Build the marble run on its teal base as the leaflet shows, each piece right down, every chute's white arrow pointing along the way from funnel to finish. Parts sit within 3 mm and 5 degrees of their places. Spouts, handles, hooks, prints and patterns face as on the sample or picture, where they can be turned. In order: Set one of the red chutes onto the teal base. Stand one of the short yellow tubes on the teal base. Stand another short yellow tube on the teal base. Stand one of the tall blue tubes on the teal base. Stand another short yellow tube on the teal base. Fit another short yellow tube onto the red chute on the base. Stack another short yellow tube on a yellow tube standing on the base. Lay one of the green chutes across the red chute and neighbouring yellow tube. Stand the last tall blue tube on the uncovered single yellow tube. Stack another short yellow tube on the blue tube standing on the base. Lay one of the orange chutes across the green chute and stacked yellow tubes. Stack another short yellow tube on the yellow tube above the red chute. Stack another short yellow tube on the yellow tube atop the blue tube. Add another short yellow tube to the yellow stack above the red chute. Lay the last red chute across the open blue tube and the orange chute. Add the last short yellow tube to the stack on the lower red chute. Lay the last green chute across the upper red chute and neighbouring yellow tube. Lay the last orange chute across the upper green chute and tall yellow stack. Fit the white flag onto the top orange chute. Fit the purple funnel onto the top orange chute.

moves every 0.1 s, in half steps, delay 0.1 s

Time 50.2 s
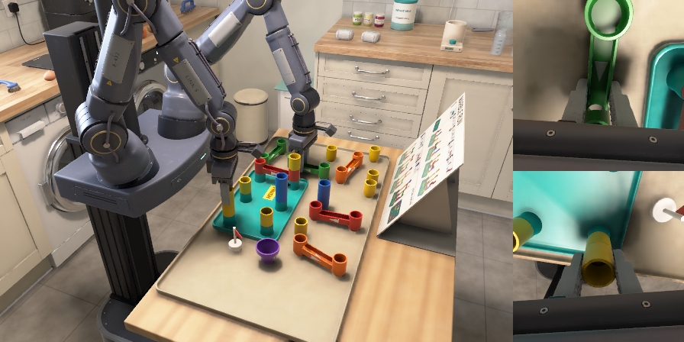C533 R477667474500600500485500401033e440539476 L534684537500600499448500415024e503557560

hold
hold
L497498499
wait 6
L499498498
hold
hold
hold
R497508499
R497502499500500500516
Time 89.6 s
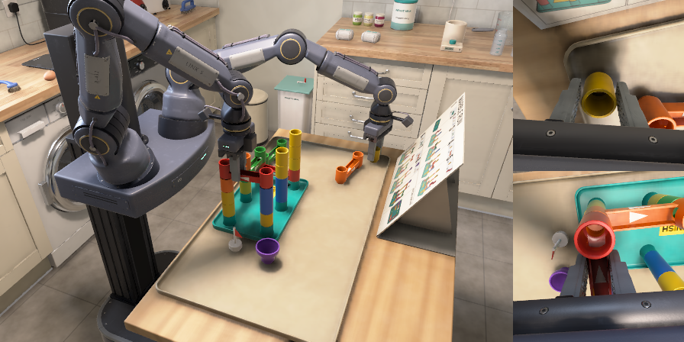C533 R486647471500600501540500591023e427539452 L595684551500600500435500424034e524594565

R494514501
R492514501 L498498501
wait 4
R496506500
R498502501500500500526
R498500501
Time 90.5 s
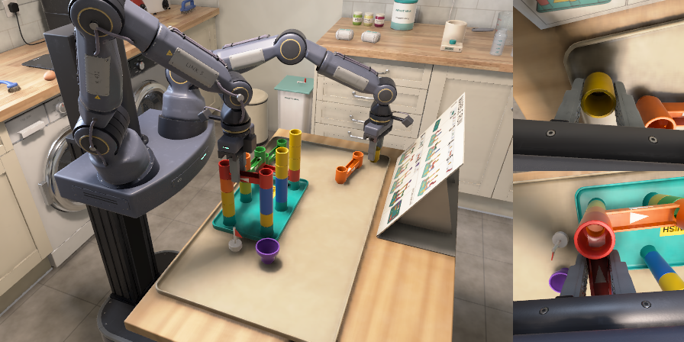C533 R486648471500600500540500591023e427540452 L595684551500600500435500424033e524594565

hold
hold
hold
hold
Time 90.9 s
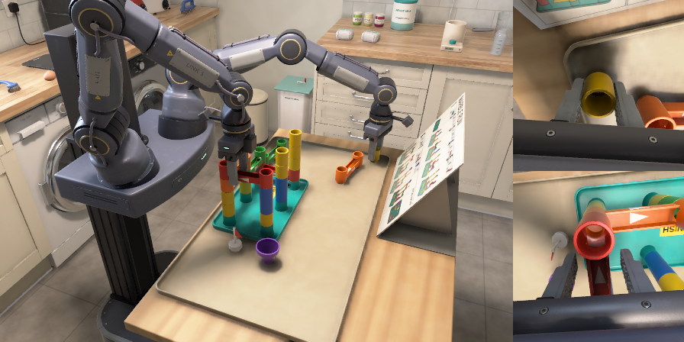C533 R486648471500600500540500591049e427540452 L595684551500600500435500424033e524594565

R497494499 L497494499
R497478499 L497476499
R498456496500502500500 L492452497
R493434479500518500500 L476426489
R488426457500538500500 L453410477
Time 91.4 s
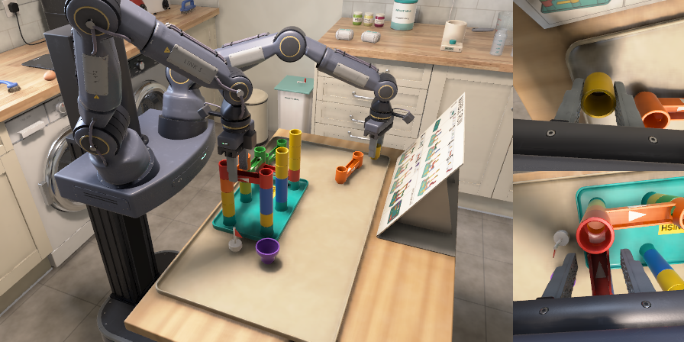C533 R486644470500600500541500591049e425539452 L595679550500600500435500424033e523591565

R481464430500564500500 L428410464
R476514410500582500500 L410422454
R477564412500582500500 L403434448e436406484
R479588422500572500500 L401434447
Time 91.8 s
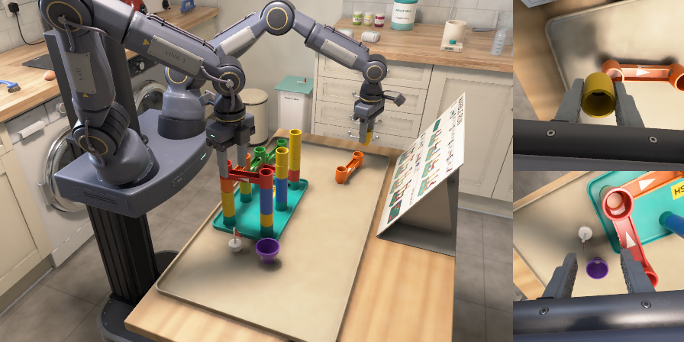C533 R483636458500600500574500568049e416537451 L582662544500600500435500424033e514570565

R480600434498562501500 L402434449
R483598440498554501500 L399432448
R487578460499538498500e554522488 L402434449
R492558477499522498500e543518493 L402434449
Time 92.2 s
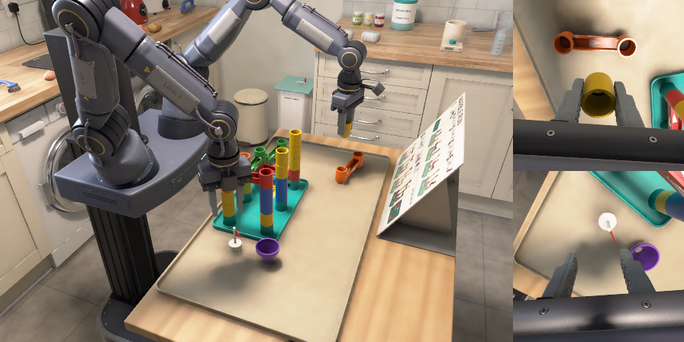C533 R479653444500600500595500531049e424541447 L564651534500600500435500424033e499553563

R496530491499510498500 L400432450
L400434450
L402442449
R499498503 L407454451
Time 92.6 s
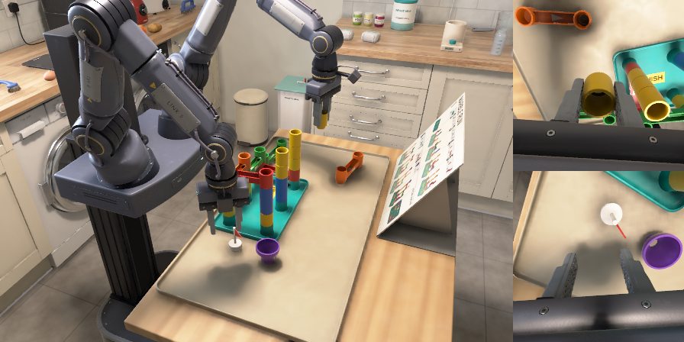C533 R478664440500600501599500517049e430543446 L542635522500600500435500424033e485542565

L422476460
L445498474
L473504488
L489502496
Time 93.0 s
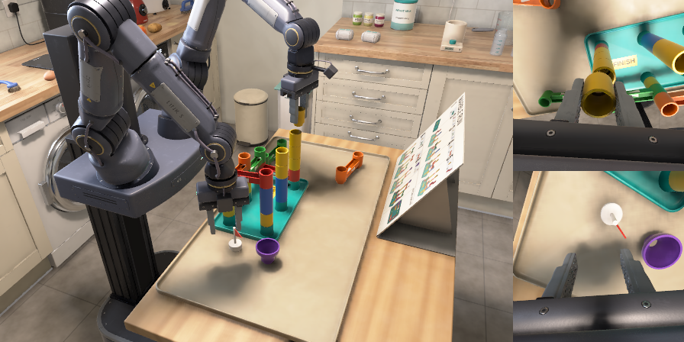C533 R478664440501600500599499517049e430543446 L526630514500600500435500424033e477538565

hold
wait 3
L499498503
L500498504
hold
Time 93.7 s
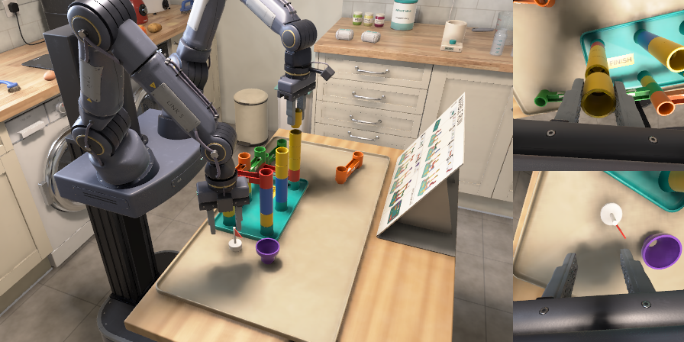C533 R478664440501600500599499517049e430543446 L525630513500600500435500424033e477538565

L499500503
hold
hold
L498510501
L499520503
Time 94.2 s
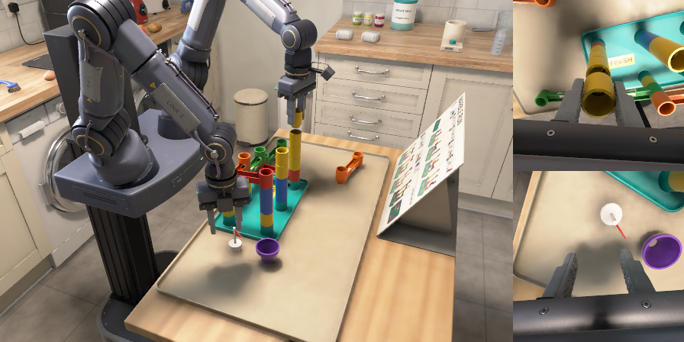C533 R478664440501600500599499517049e430543446 L525630513500600500435500424033e477538565

L499524503
L499522503
L496520502
L497518503
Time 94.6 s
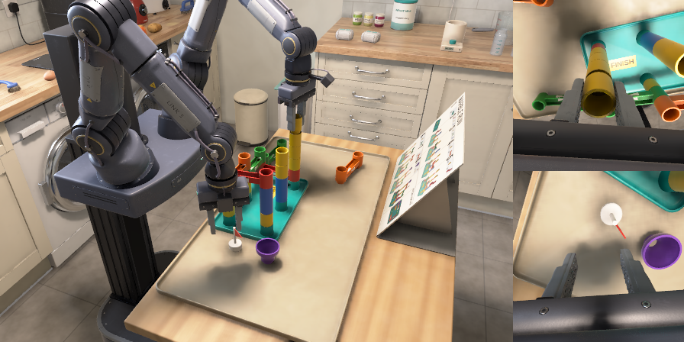C533 R478664440501600500599499517049e430543446 L525636514500600500435500424033e478539564

L497518503
L497518503
hold
hold
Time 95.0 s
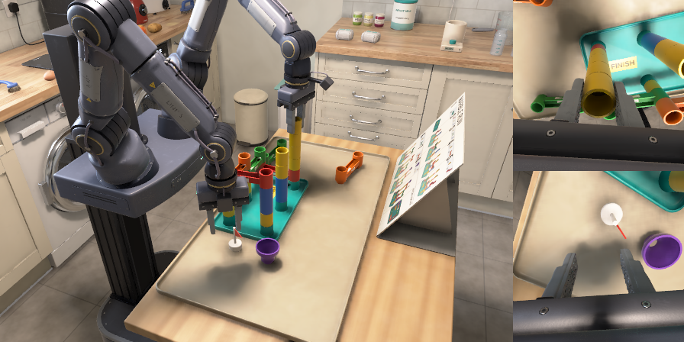C533 R478663440501600500599499517049e430543446 L525637514500600500435500424033e479539563

L499508503
L498502501500500500516
hold
hold
L498500501
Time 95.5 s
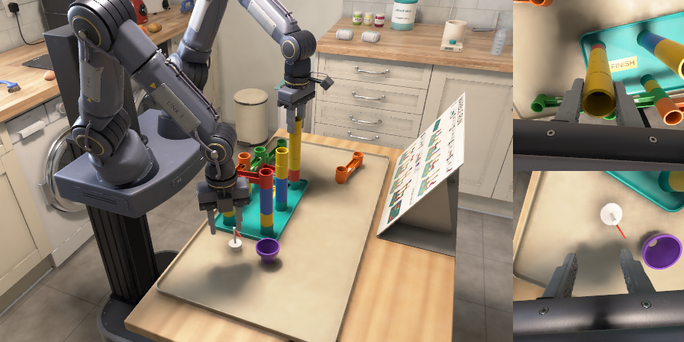C533 R478664440500600500599499517049e430543446 L525637514500600500435500424039e479539563

L499492503
L497474503500502500500
L495456509500506500500
L489450529500530500500
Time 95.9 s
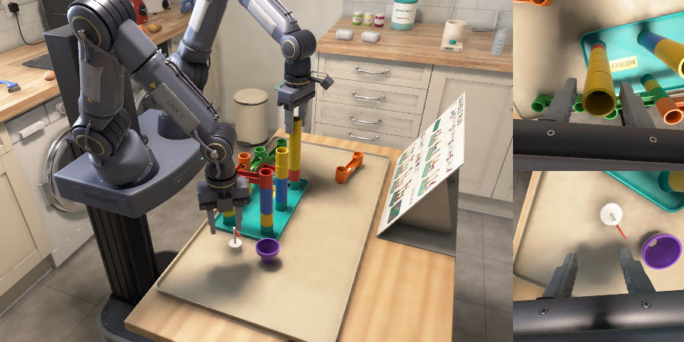C533 R478663440500600500599499517049e430543446 L525636514500600500435500424049e478539564

L482460554500556500500
L475510574500572500500
L472560582500582500493
L472590582500584500500
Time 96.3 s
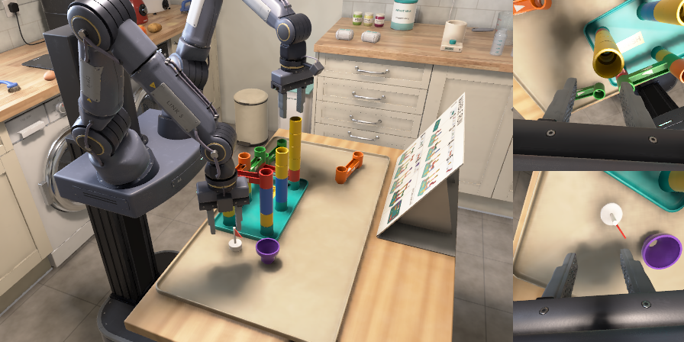C533 R478663440501600500599499517049e430543446 L522630523500600500413500450049e474536575

L472594582500584500500
L470598583500584500500
L471594580500582500500
L471594580500582500500
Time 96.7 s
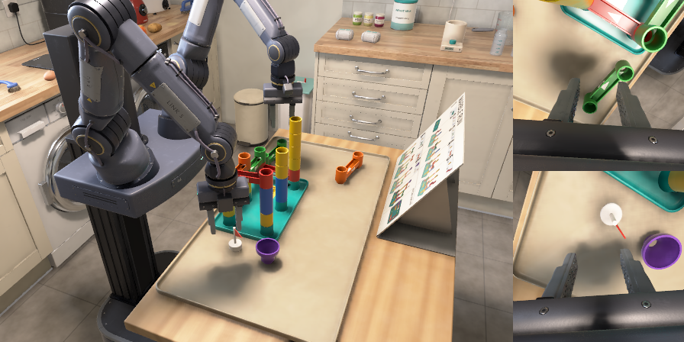C533 R478663440500600500599499517049e430543446 L516649539500600500400500506042e476538581

L476586571499574498500
L481574552500554500500
L487556532502532499500
L493530514502514499500
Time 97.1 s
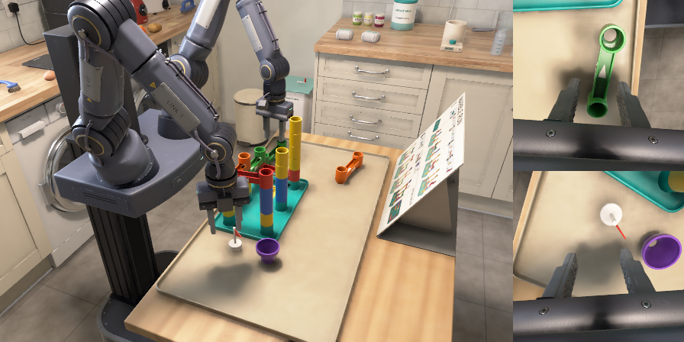C533 R478663440501600500599499517049e430543446 L512665553500600499414500551042e484542583

hold
hold
hold
L494524492
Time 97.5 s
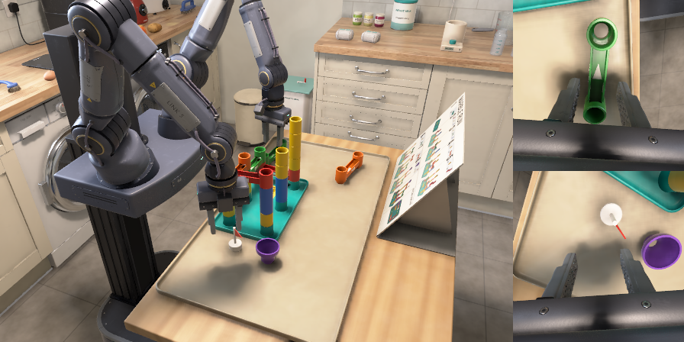C533 R478663440501600500599499517049e430543446 L511671555500600500419500559042e486543582

L487550484
L483566481
L486558482
L489538490
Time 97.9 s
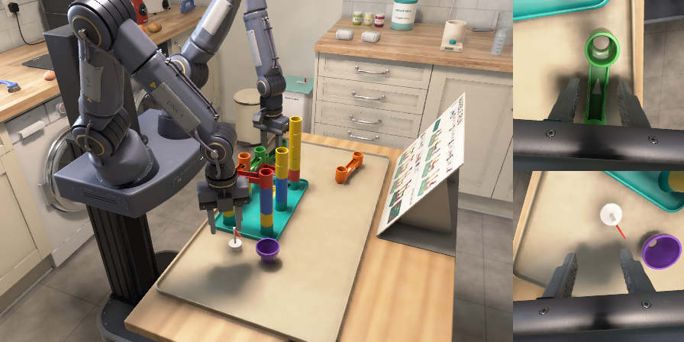C533 R478663440500600500599499517049e430543446 L509678553500600500419500559042e493547574

hold
hold
L499498503499500498460
L498500501500500500460
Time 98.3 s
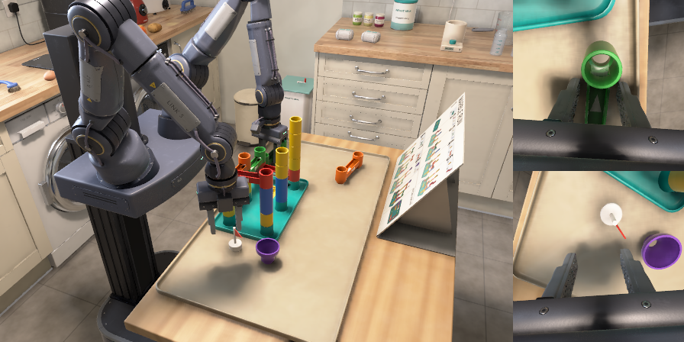C533 R478663440501600500599499517049e430543446 L508684551500600500419500559042e497550568

L498500501500500500460
hold
L498498501500500500466
hold
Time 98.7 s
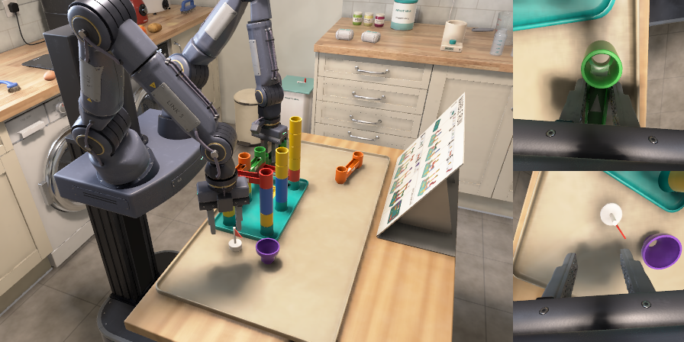C533 R478663440500600500599499517049e430543446 L508684551500600500419500559024e497550568

hold
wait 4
L498476501
L499448498
L499412492e430452561
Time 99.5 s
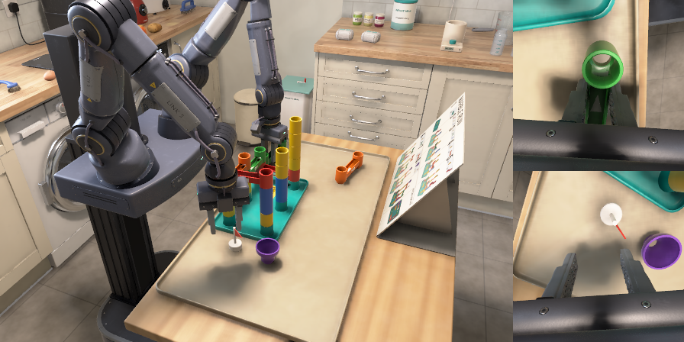C533 R478664440500600500599499517049e430543446 L508683551500600500419500559023e496549570

L498388481500498500500e412448564
L497376468e408454559
L496374456500496500500
L496384436500494500500
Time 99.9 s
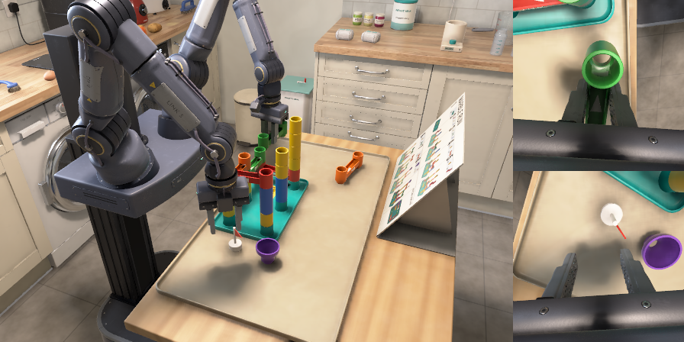C533 R478663440500600500599499517049e430543446 L508662548500600500419500558023e479539582

L497398417498494501500
L497406401498494501500
L496410395500492500500
L496414395501492502500
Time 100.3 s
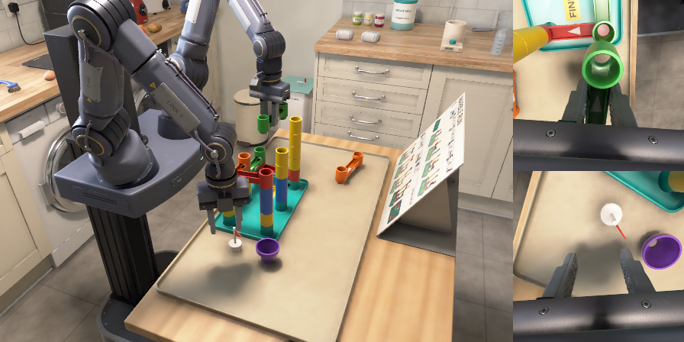C533 R478663440500600500599500517049e430543446 L507640532501600500416501555023e471536585

L497416392500492500500
L495428387500490500500
L495446382500490500500
L495472373498490501500
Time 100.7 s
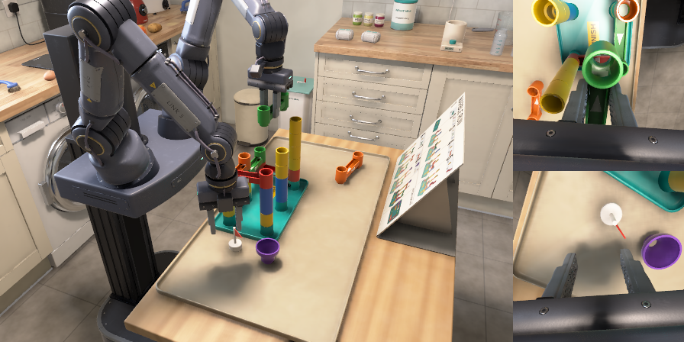C533 R478664440500600500599499517049e430543446 L507624510500600500413500550023e473536575

L496498371497490499500
L496526375499490498500
L495544389499492498500
L497550418498494501500
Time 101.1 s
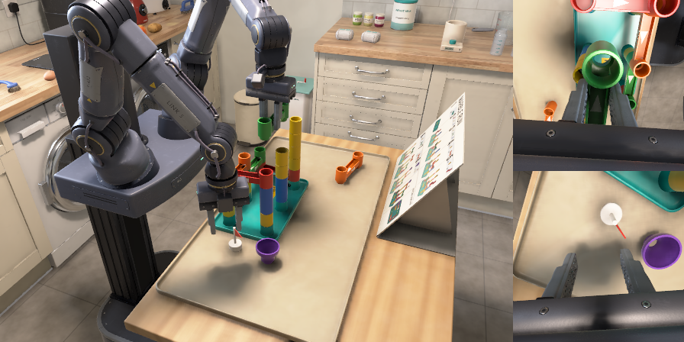C533 R478664440501600500599499517049e430543446 L506622484500600501410500543023e479542554

L499546448497496499500
L499528478
hold
hold
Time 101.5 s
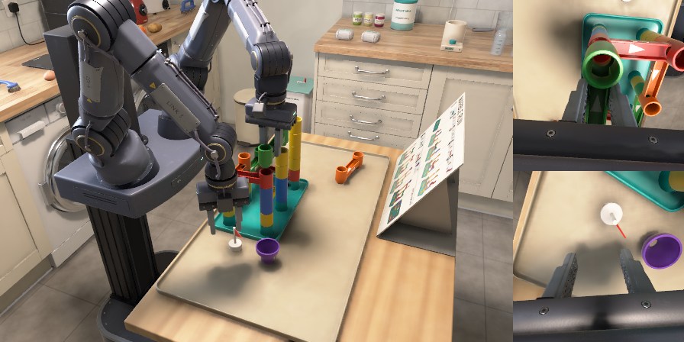C533 R478664440501600500599499517049e430543446 L506631471500600500408500540023e482547542

hold
hold
hold
L500510504
L500520504
